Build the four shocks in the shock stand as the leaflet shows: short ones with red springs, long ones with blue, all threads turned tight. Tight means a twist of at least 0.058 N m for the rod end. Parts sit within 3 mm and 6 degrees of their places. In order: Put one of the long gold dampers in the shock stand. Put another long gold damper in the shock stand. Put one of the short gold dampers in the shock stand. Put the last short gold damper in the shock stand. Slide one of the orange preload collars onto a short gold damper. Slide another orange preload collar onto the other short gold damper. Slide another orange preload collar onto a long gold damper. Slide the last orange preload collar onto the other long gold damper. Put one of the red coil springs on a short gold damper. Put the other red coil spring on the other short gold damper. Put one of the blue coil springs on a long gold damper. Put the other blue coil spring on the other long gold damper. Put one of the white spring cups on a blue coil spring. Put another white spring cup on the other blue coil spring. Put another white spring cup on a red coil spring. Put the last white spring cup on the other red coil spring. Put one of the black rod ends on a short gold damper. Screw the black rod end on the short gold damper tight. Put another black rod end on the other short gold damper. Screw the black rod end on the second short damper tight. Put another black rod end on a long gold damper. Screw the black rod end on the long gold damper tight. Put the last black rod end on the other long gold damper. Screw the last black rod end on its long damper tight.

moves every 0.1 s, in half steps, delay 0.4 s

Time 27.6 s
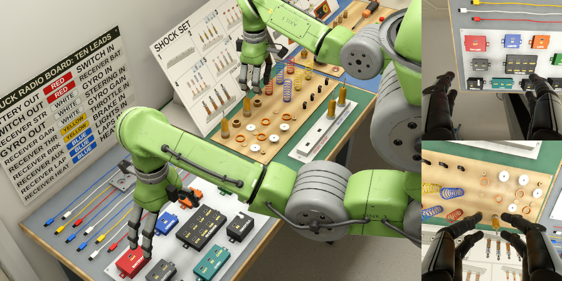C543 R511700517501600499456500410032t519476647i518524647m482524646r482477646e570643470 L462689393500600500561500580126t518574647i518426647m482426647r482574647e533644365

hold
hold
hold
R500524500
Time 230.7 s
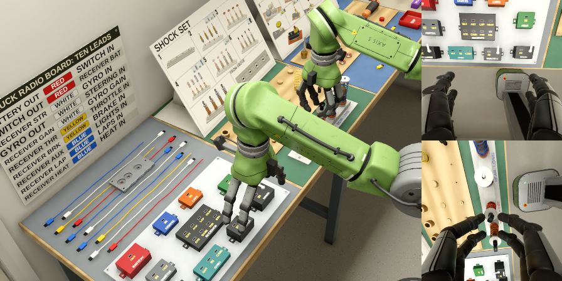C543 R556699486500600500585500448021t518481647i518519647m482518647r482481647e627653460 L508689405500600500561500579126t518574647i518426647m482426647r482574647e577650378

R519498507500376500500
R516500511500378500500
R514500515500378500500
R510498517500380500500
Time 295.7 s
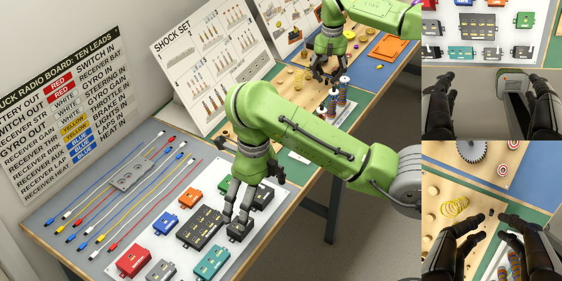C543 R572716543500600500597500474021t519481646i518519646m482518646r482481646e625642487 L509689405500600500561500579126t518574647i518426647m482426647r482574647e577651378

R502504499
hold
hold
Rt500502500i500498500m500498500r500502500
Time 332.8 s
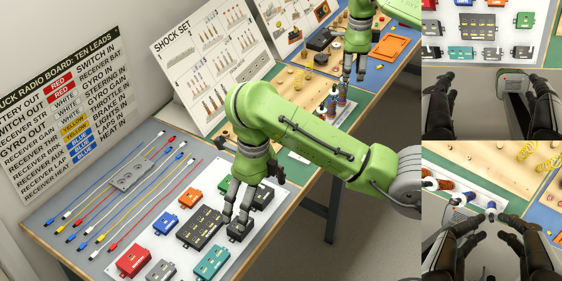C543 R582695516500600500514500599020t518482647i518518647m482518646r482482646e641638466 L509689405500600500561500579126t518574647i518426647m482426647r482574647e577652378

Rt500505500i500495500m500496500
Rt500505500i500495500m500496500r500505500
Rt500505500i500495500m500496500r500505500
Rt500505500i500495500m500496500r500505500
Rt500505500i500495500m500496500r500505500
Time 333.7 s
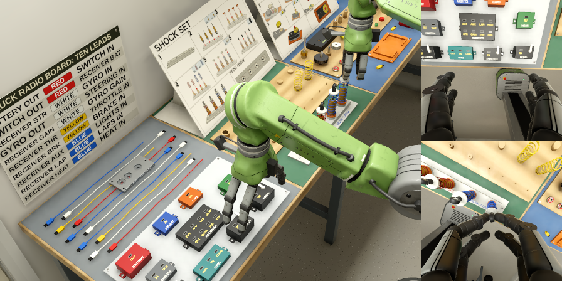C543 R582695516500600500515500599005t518490647i518511647m482512646r482490647e641638466 L509689405500600500561500579126t518574647i518426647m482426647r482574647e577652378

R498498489500564500500t500514494i500481492m500483491r500517490
R496498486500594500500t500522489i500470484m500473483r500528482
R492498486500610500500t500523487i500467480m500470480r500531479
R487498487500616500500t500523487
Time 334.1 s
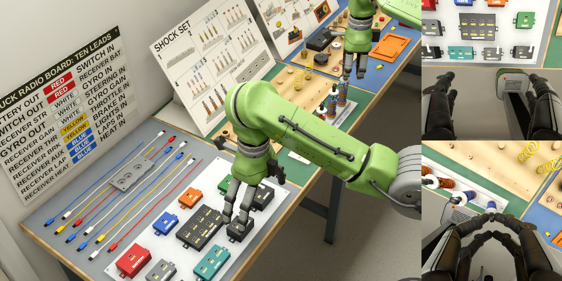C543 R582695516500600500518500598006t518489647i518511647m482508647r482494647e641638466 L509689405500600500561500579126t518574647i518426647m482426647r482574647e577652378

R487498489500618500500
R486498492500618500500
R484498496500618500500
R484498500500618500500
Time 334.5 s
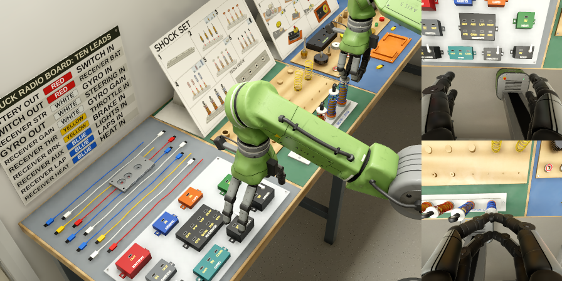C543 R581695513500600500575500566001t518492646i518509646m482506645r482496645e640642465 L509689405500600500561500579126t518574647i518426647m482426647r482574647e577652378

R486498504500618500500
R488498507500618500500
R487498510503618501500
R491498512503620501500
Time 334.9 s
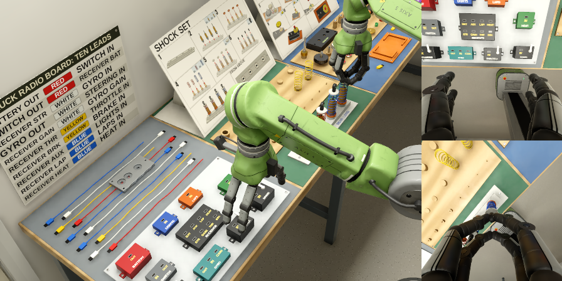C543 R577695512500600500599500488001t518492646i518509646m482506645r482496645e638646466 L508689405500600500561500579126t518574647i518426647m482426647r482574647e577652378

R495498515500620500500
R499498517500618500500
R501498518500618500500
R505498516500618500500
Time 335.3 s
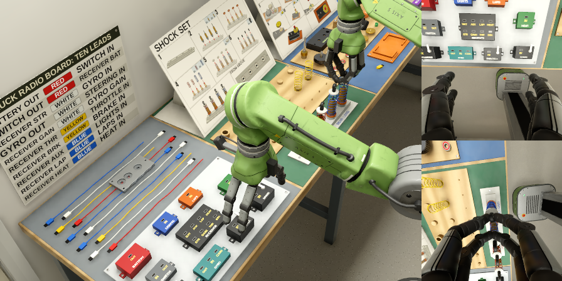C543 R574695514500600501558500418001t518492646i518509646m482506645r482496645e634649468 L508689405500600500561500579126t518574647i518426647m482426647r482574647e577652378

R509498515501618502500
R513498513501618502500
R516498511500618500500
R519498507500618500500
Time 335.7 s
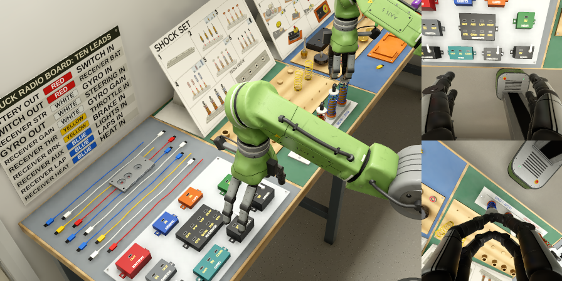C543 R574695518500600500478500402001t517492646i518509646m482506645r482496645e632652471 L508689405500600500561500579126t518574647i518426647m482426647r482574647e577652378

R519498505500620500500
R520498502500620500500e507508500
R520498497500618500500t503523487i499468480e510498497 Le498500501
R519498493500616500500i498468480
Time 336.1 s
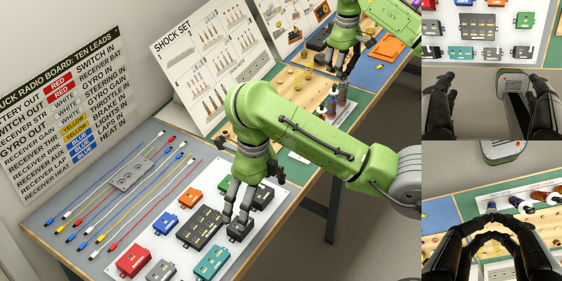C543 R576695520500600500413500451001t517492646i518509646m482506645r482496645e633655473 L509689405500600500561500579126t518574647i518426647m482426647r482574647e577652378

R516498492500610500500i498468480
R513498490500598500500i498468480
R510498489500584500500i498468480
R510498489500574500500i498468480
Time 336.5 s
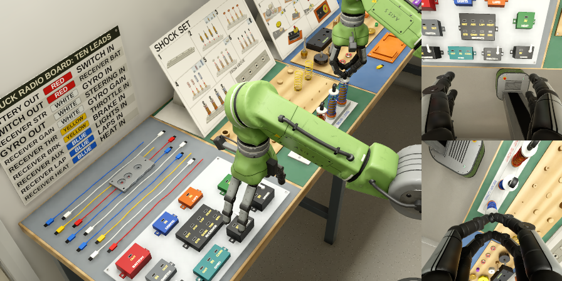C543 R580695521500600500405500532002t516492646i518509646m482506645r482496645e635657472 L508689405500600500561500579126t518574647i518426647m482426647r482574647e577652378

R508498490500568500500i498468480
R505498490500564500500i497467480
R504498491500556500500i497468480
R503498493500534500500i497468480
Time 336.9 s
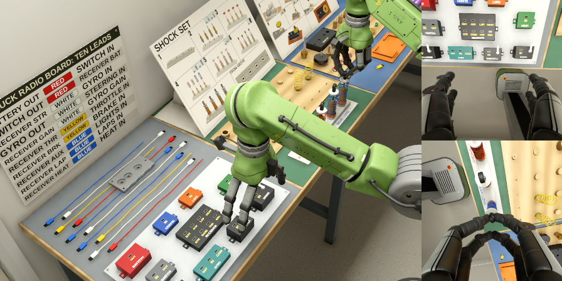C543 R582695519500600500444500583002t516492646i518509646m482506645r482496645e636660471 L508689405500600500561500579126t518574647i518426647m482426647r482574647e577652378

R502498496500514500500i497467480
Ri497467480
Ri497467480
Ri496467480
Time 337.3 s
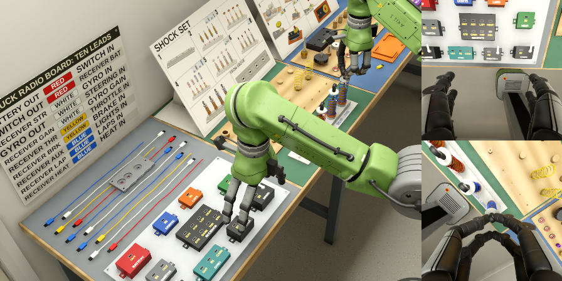C543 R582695517500600500482500598002t516492646i518510646m482506645r482496645e637660470 L508689405500600500561500579126t518574647i518426647m482426647r482574647e577652378

Rt502520489i497471484m500474484r500526484
Rt501509496i498487494m500489494r500512494
Rt500499500i500500501m500500501r500500501
Ri500501500m500501500r500499500
Rt501498500i500501500m500501500r500498500e500496500
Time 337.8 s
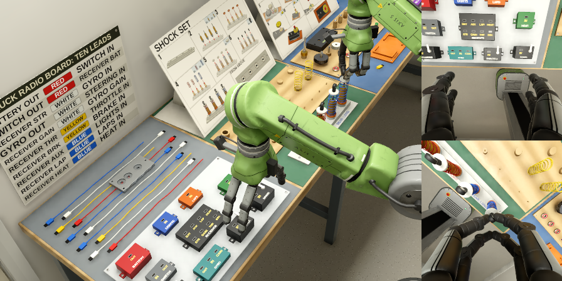C543 R582695517500600500485500599002t516492646i518510646m482506645r482496645e637660470 L508689405500600500561500579126t518574647i518426647m482426647r482574647e577652378

Rt501498499i500502499m500501499r500498499
Rt501496499i500503499m500504499r500496499
R502484499t502492500i500508499m500509500r500490500
R502466499m500509501r500490501
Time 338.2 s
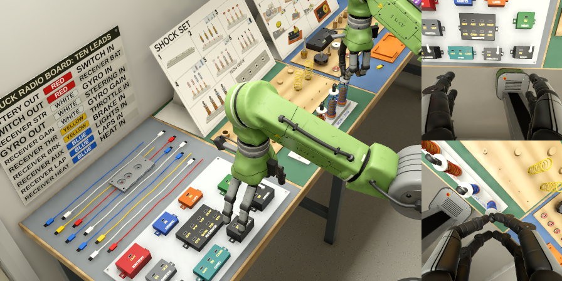C543 R582695517500600500485500599007t515489647i518512647m482508646r482494646e637660470 L509689405500600500561500579126t518574647i518426647m482426647r482574647e577652378

R503468498t502496500i500504500m500507501r500492501
R503482498t501500500
Ri500499500
Rr500499500
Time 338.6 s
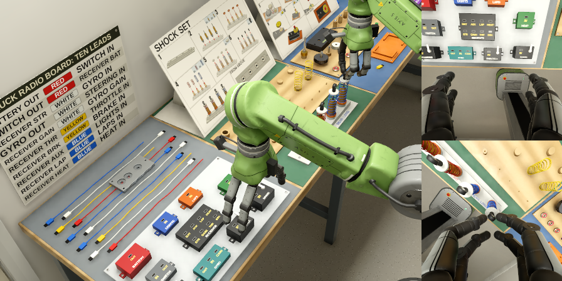C543 R582692517500600500485500599021t517482646i518519646m482515646r482486646e637657470 L508689405500600500561500579126t518574647i518426647m482426647r482574647e577651378

hold
hold
R502476499500488500500t500495500i500504500m500505500r500495500
R501454497500472500500t500489500i500510500m500511500r500489500
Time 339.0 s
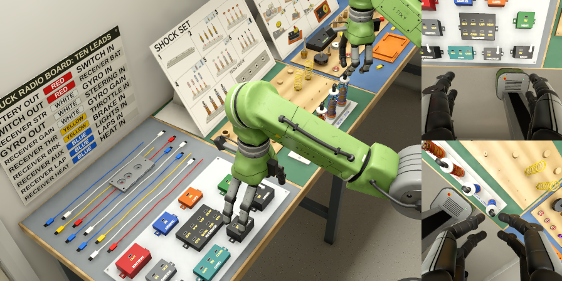C543 R583690517500600500485500599022t518481646i518519646m482518646r482482647e637655470 L509689405500600500561500579126t518574647i518426647m482426647r482574647e577651378

R497448495500438500500t500486500i500514500m500514500r500486500
R492460491500408500500
R488468491500392500500i500506500
R485470490498390501500
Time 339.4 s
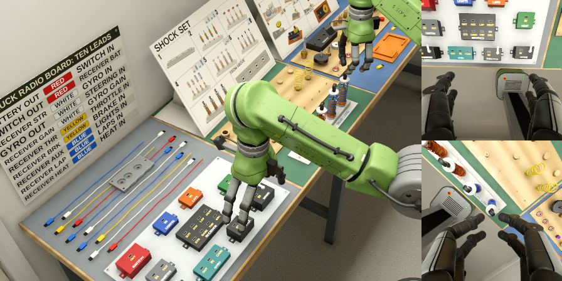C543 R582686517500600500477500597030t518477647i518522646m482522646r482478647e637651470 L508689405500600500561500579126t518574647i518426647m482426647r482574647e577651378

R483472487500390500500
R482470483500390500500
R480470479500388500500
R481470476500388500500
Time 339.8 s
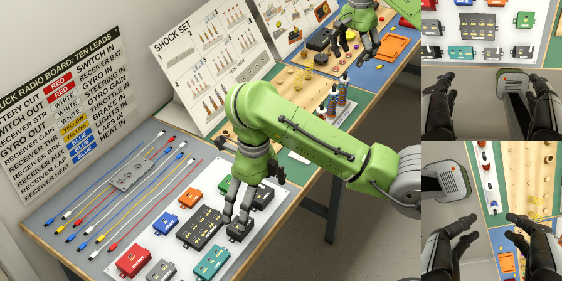C543 R580678515500600500419500559050t518467646i518533646m482533646r482467647e636643469 L509689405500600500561500579126t518574647i518426647m482426647r482574647e577651378

R482472474500388500500
R483472473500392500500
R486474473500404500500
R490478476500424500500e494486494
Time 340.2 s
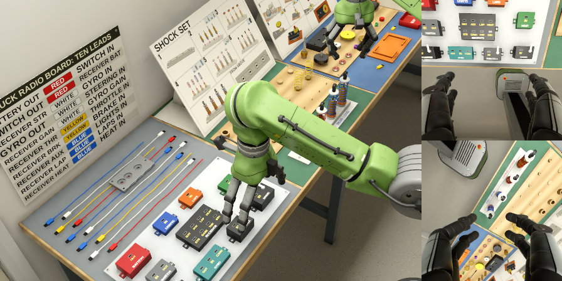C543 R575673512500600500401500484050t518467646i518533646m482533646r482467647e635635468 L509689405500600500561500579126t518574647i518426647m482426647r482574647e577651378

R495488484500454500500
hold
hold
hold
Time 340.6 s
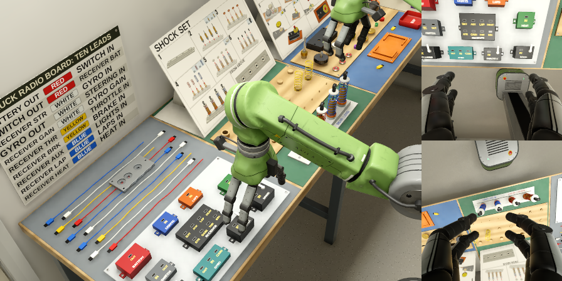C543 R572668506500600500433500426050t518467646i518533646m482533646r482467647e634629466 L508689405500600500561500579126t518574647i518426647m482426647r482574647e577652378

hold
hold
hold
hold
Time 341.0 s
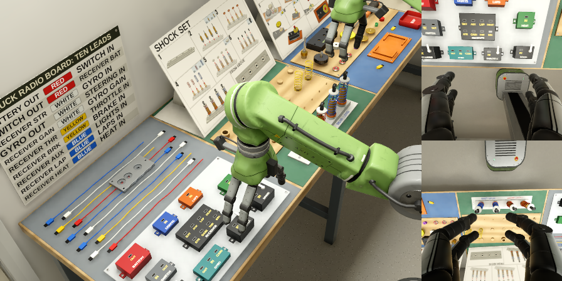C543 R572667506500600500439500421050t518467646i518533646m482533646r482467647e634629466 L508689405500600500561500579126t518574647i518426647m482426647r482574647e577652378

hold
hold
hold
hold
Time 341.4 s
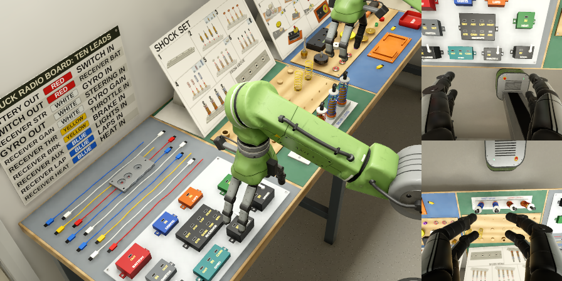C543 R572667506500600500439500421050t518467646i518533646m482533646r482467647e634629466 L508689405500600500561500579126t518574647i518426647m482426647r482574647e577652378

hold
hold
hold
hold
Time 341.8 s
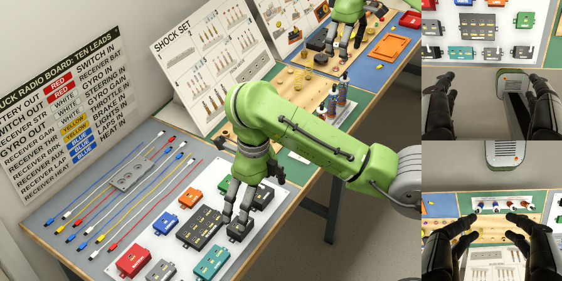C543 R572667506500600500439500421050t518467646i518533646m482533646r482467647e634629466 L508689405500600500561500579126t518574647i518426647m482426647r482574647e577652378

done
